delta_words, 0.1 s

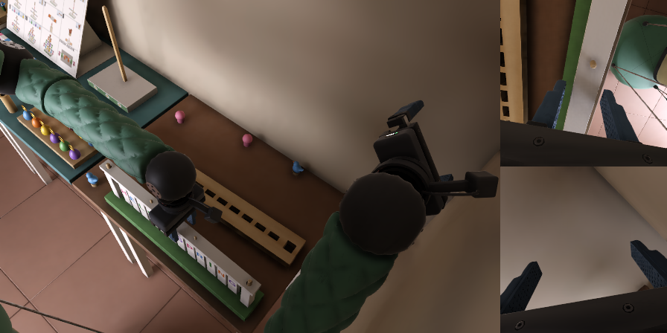R 286 420 345, 60 32 73, 46 61 -65, 110. L -111 770 371, 0 100 0, -63 0 -78, 44. Camera 919, 4 82 58, 100 -5 0

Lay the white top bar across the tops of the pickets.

R right 0 L right 0 tipaway 0 open 1
